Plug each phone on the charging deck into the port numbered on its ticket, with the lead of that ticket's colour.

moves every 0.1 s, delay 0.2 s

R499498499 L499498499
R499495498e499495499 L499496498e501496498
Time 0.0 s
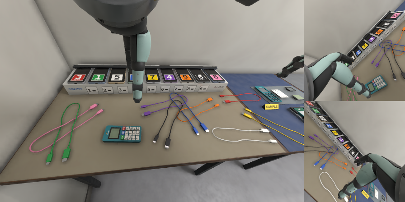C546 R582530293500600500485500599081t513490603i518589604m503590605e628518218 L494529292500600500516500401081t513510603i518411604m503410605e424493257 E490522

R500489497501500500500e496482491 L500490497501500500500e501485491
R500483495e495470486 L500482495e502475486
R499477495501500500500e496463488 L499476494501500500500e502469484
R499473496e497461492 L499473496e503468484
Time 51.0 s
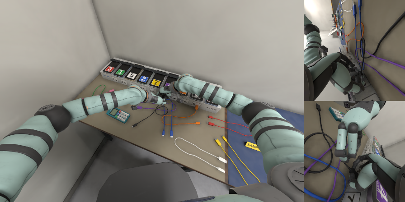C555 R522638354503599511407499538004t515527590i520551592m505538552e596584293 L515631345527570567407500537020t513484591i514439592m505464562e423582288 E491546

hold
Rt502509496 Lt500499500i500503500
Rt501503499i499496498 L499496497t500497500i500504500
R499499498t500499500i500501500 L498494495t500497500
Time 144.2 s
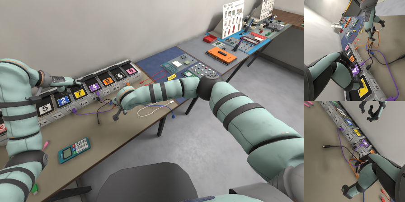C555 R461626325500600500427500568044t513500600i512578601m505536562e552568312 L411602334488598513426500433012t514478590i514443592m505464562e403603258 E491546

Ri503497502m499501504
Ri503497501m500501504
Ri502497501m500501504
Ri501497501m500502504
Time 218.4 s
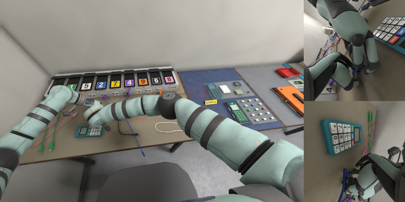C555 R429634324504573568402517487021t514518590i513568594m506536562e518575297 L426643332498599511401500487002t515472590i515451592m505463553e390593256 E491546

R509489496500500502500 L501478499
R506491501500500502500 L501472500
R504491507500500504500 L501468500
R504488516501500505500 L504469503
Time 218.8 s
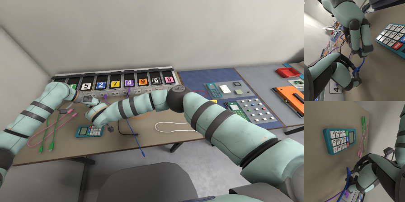C555 R433629321500574568402512487018t514518590i514561591m506536562e525573302 L426636332498599511401500487002t515472590i515451592m505463553e388591256 E491546

R504483523502500507500 L508472508
R505481526502500509500 L511480514
R506481525502500509500 L512489520
R505484520502500507500 L512496522
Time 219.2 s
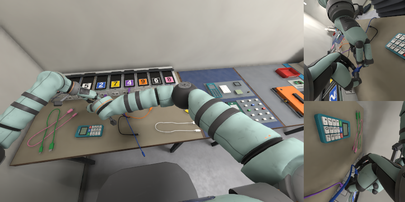C555 R434623330494572569401504487017t514518590i514561591m506536562e530572305 L428624335498599511401500487002t515472590i515451592m505463553e386585259 E491546

R503489514502500504500 L509501521
R502493507501500502500 L506503516
R501496502 L502502510
R501498499 L501501505
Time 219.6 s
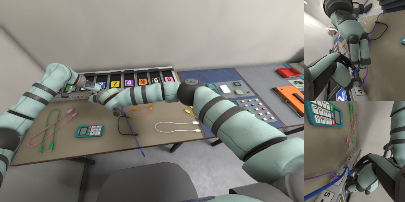C555 R435617338488570571401496487017t514518590i514561591m506536562e535571307 L432623344499599510401500487002t515472590i515451592m505463553e392583268 E491546

Li502508495m500499500
hold
hold
hold
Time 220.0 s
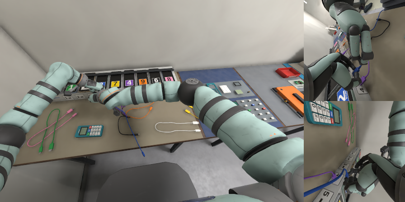C555 R435617338487570571401495487017t514518590i514561591m506536562e535570307 L432624347499599510401500487002t515472590i515452592m505462553e394583271 E491546

hold
hold
hold
hold
L497500503501500498500
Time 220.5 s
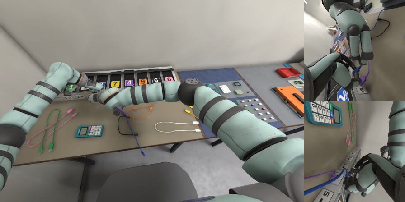C555 R436617338487570571401495487017t514518590i514561591m506536562e535570307 L432624347499599511401500487003t515472590i516452592m505462553e394583271 E491546

L493503507502500496500
R500499500 L491504508503499495500
R499500501 L492503508503499495500
R499500502 L495503507502500497500
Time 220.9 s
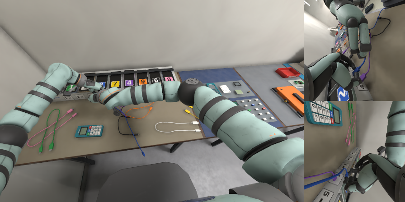C555 R435617338487570571401495487017t514518590i514561591m506536562e535570307 L430625349503599512401504487003t515472590i516452592m505462553e395584271 E491546

R498500503 L499501505
R497501504 L501500503
R497502505 L501499501501501501500
R497502505 L501498500501507500500
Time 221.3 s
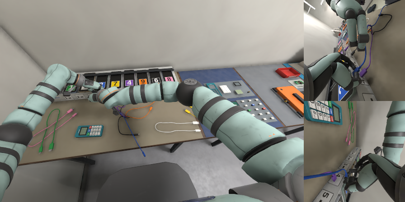C555 R434618339487570571401495487017t514518590i514561591m506536562e534570307 L428627352507599514401509487003t515472590i516452592m505462553e398584273 E491546

R497501505 L501498500500509500500
R497501505 L500499500500494500500
R497501503 L500498500500480500500
R497500501 L500498500500494500500
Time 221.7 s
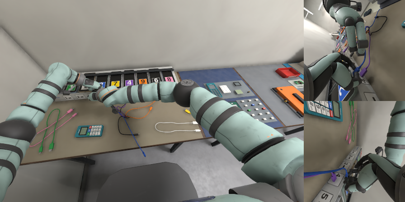C555 R432619342487570571401495487017t514518590i514561591m506536562e531570306 L428627353508599514401509493003t515472590i516452592m505462553e400583275 E491546

R499500501 L500498500500514500500
L501498501500511500500
L502498501500499500500
hold
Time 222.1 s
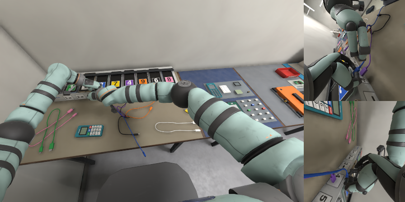C555 R431620344487570571401495487017t514518590i514561591m506536562e529570305 L428627353507599515401509491003t516472590i516452591m505462553e399583275 E491546

R501498499
hold
hold
hold
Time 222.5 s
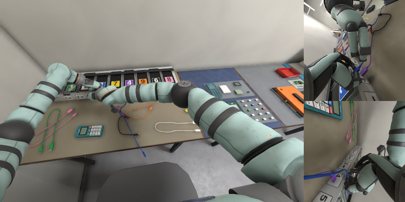C555 R431620344487570571401495487017t514518590i514561591m506536562e529570305 L428627353507599515401509489003t516472590i516452591m505462553e399584275 E491546

R498503503i500497500 L501499500t500492497i501509495
R495507507t500503500i500495500 Lt500488494i502512492
R494510508 Lt500487494i502513492
R495510508t501503500i501495500 L500499500500499501500i502514491
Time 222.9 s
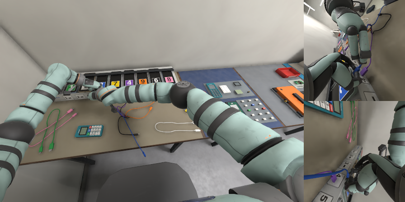C555 R430622345487570571401495487017t514519590i514560591m506536562e528571305 L428627353507599515401509489003t516472590i516452591m505462553e399584275 E491546

R498508507t501503500i501495500
R500505504i501495500 L500499500500500500500
R501503502t500503500i500495500
Rt500503500i500495500
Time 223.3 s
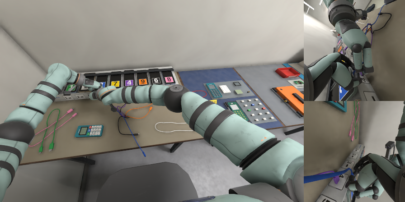C555 R428626349487570571401495487010t515522590i515553591m506536562e523572302 L428627353506599515401508488003t516472591i516452591m505462553e399584275 E491546

Rt500503500
Rt500503500
R501498499t500503500
Rt500503500
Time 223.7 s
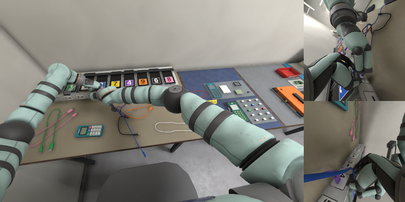C555 R428627349487570571401495487004t515526590i515548591m506536562e522572301 L428627353507599515401508488003t516472591i516452591m505462553e399584275 E491546

Rt500504500
Rt500499500
R501498500t500503498i501496498m500500499
R501499502t500501500i500499500m499500500
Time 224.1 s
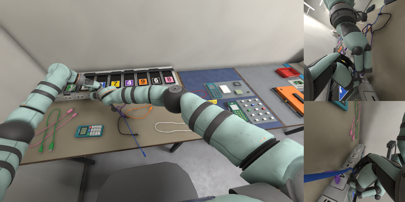C555 R428627349487570571401495487000t515529590i515548591m506536562e522572301 L428627353507599515401508488003t516472591i516452591m505462553e399584275 E491546

R501499505t500504499i500497499
R501498507501500500500t501508497i501494497m500500498
R502498507t501512494i502489494m500500497 L501498501
R503499509501501500500 L501498502500499500500
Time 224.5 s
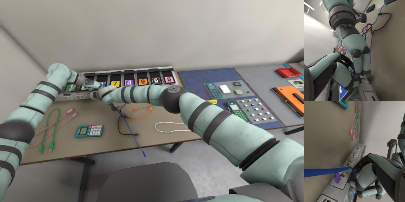C555 R427627350487570571401495487000t516531589i516546591m505536562e521572301 L428627353507599515401508488003t516472591i516452591m505462553e399584275 E491546

R504499511m500500497 L500499503
R504499510t499511495i501490495m500500497 L500499503500499500500
Rt499510495i501491496 L500499502
Rt498510495m500500497 L500499503
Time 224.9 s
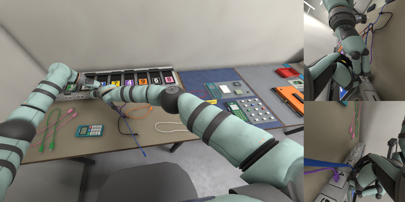C555 R427627353487569571401495487000t518531589i517546590m505536559e520571301 L428627355507599515401509487003t515472591i516452592m505462553e400583276 E491546

Ri501492496
Rt499509496m500500497
Rt499510495
Ri500491496m500501498
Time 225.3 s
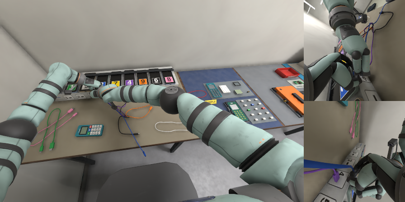C555 R427627353487569571401495487000t518531589i517545589m505536555e519571301 L428627356506599515401508487003t516472591i516452592m505462553e400583277 E491546

R504500506 L500499500
R503500504 L501499499
R503500503m500501499 L501499499
L501499499
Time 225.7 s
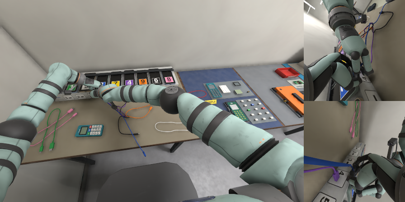C555 R427627353487569571401495487000t519532589i519545590m505537553e519571301 L427627355506599515401508487003t516472591i516452592m505462553e400583277 E491546

Ri498492496
L501499499
Rt497508497i498493497
R502498503t498503498i499497498m500499502
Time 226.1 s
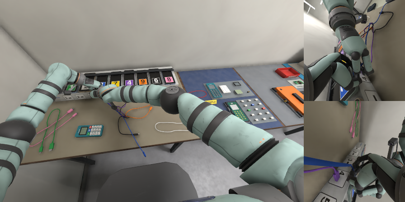C555 R427627352487569571401495487000t518532589i519545590m505538552e520571301 L428627355506599515401509487003t516472591i516452592m505462553e400583276 E491546

R502497502t497493501i498507501m500500505
R502497502t497487502i498515502m500498507
R502497500t497486503i498516502m500499507
R502496497500500500500t497485504i497515502m500499506e500496502 L501498499
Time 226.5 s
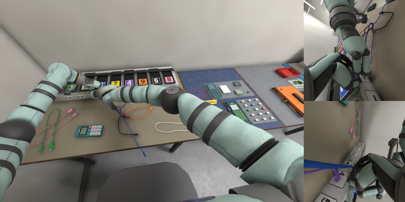C555 R427627352487569571401495487000t517530588i517547589m505537555e520572300 L428627355506599515401509487003t515472591i516452592m505462553e400583275 E491546

R502494491t498493501i498505500e504496504
R505489485t499499500
R508485482t500502499i500498500
R510485484
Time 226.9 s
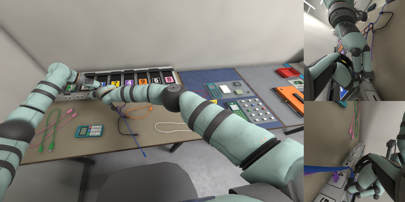C555 R428625350488569571401495487021t514516592i514562592m505536562e521570301 L428627354506599515401509487003t515472591i516452592m505462553e399583275 E491546

R509488488i500499500
R505493493
R502497497
hold
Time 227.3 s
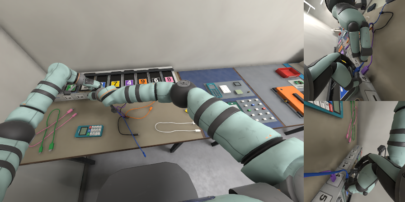C555 R431620344487569571401495487018t514518591i514561592m505536562e529570305 L428627354506599515401509487003t515472591i516452592m505462553e399583275 E491546

hold
R502496497t500502500i500499500 Lt500493497i501507496
R502494494t500503499i500496499m500500499 Lt500499500i500501500
R503490489t500501500i500498500m500501500 Lt500501500i500499500
R506487483t500502499i500497499 Lt500502500i500498500
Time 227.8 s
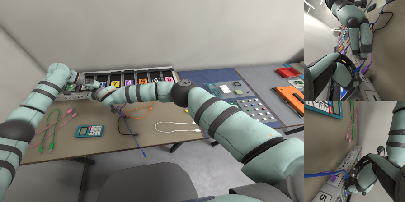C555 R431620343487569571401495487017t514519591i514560592m505536562e529570305 L428627354507599515401509487003t515472591i516452592m505462553e399583275 E491546

R509484474t501507498i501493498m500500498 Lt500503500i500498500
R512483466t501500500i500499500m500499500 Lt500503500i500497500
R513484463t501504499i501495499m500500499e512501504 L501496499t499507501i499492500m500501503
R513486464t500498501i500503501m500500501e510501503 L501494498t499504500m500501506
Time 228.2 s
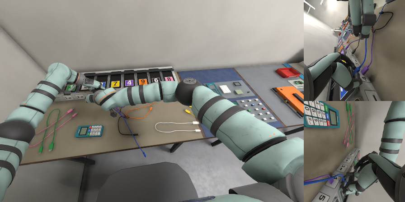C555 R434614334487569571401495487010t514523589i515555590m505537561e533570307 L428627354507599515401509487006t515474591i516450592m505462553e399583275 E491546

R510491472e506502501 L501490496t499503499i498495499m500502506
R507494481499500500500i499503501m500500501 L502486493m500501506
R504496490 L503482486m500500504
R502498496500500500500 L504480479
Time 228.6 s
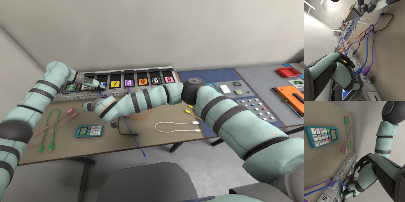C555 R438610321487569571401495487011t515523590i515556591m505536562e538571308 L428624353506599515401509487013t515479591i515443591m505464559e398583274 E491546

L504481474
L504483473m500500501
L504486478
L503490485
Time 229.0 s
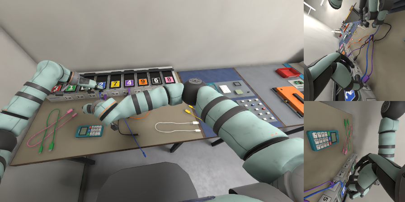C555 R439609319487569571401495487012t514522590i514557591m505536562e538571308 L429617344506599516401508486014t514479590i514442591m505463562e391583267 E491546

L502495492
hold
hold
hold
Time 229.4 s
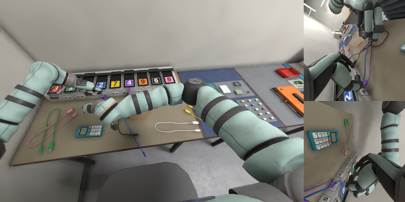C555 R439609319487569571401495487012t514522590i514557591m505536562e538571308 L430614339506599515401508487014t514479590i514442591m505464562e386582262 E491546

hold
Le509511502
Le518523503
Le523526504
Le526525505
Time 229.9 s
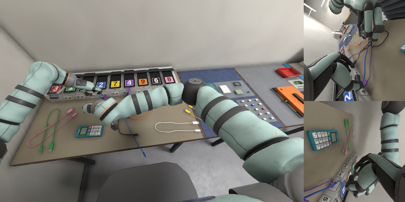C555 R439610319487569571401495487012t514522590i514557591m505536562e538571308 L430614339507599515401509487014t514479590i514442591m505464562e387584262 E491546

Le528523507
Le522516506
hold
hold
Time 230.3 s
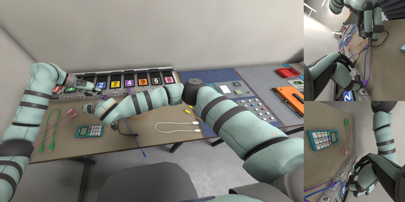C555 R438610319487569571401495487012t514522590i514557591m505536562e538571308 L429614339507599515401509487014t514479590i514442591m505464562e398595264 E491546

hold
B500503498
B501512491
B504525482
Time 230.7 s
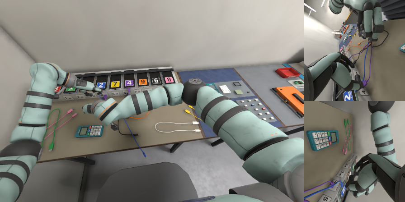C555 R438610319487569571401495487012t514522590i514557591m505536562e538571308 L429615339507599515401509487014t514479590i514442591m505464562e400597264 E491546

B506538472
R495500500 B507548465
B508555460
B509559457
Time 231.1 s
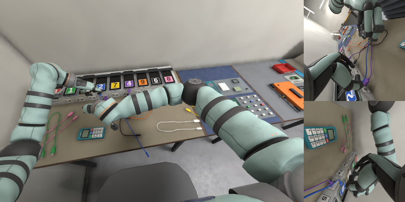C555 R437609320487569571401494487012t514522590i514557591m505536562e535571308 L428614339506599515401508487014t514479590i514442591m505464562e398597264 E491546

B510559456
B509555459
B507548465
B505538472
